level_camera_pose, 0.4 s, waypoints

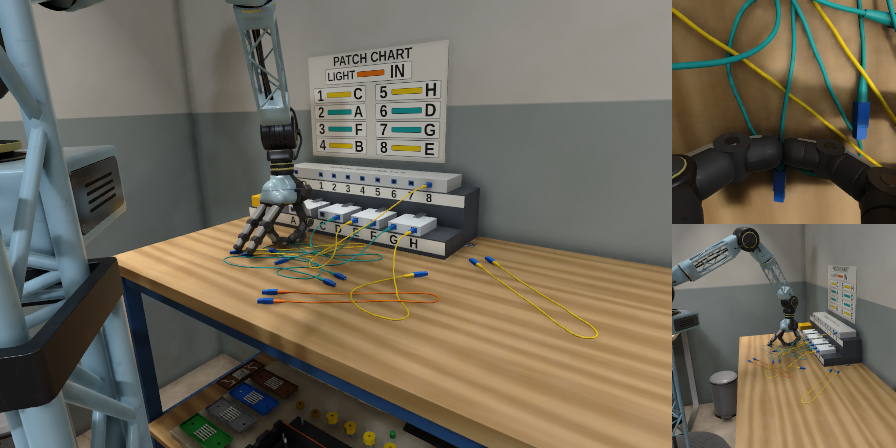R -135 341 1014, 3 99 -12, -76 -6 -65, 0, tips 0 -13 158, 30 124 157, 0 7 160, -30 124 157. Base. Camera 347, -1 28 96, 100 4 0
R466585503503599488424494435000t500500500i500500500m500500500r500500500 B500500500

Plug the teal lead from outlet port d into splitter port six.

R465582504502599488424494435000t500505497i500493506m500492495r500491508
